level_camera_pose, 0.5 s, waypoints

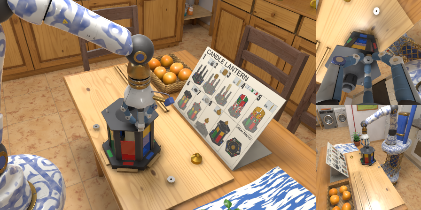R -42 555 628, -2 100 5, -79 2 -61, 24, tips 0 -20 146, 17 9 145, -19 9 146. Base. Camera 763, 2 61 79, 100 -3 0
R489639407498600505421502439024t500500500i500500500m500500500 B500500500

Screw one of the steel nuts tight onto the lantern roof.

R489637407497600505509505401024t500501500i499500500m504499499
